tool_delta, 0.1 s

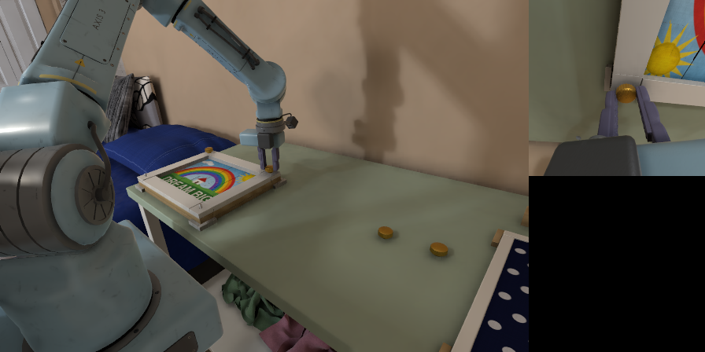R -4 286 672, 0 100 0, -91 0 42, 23. Base. Camera 341, -4 42 91, 100 10 0

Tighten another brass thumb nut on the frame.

R495499500500500460515 B500500500
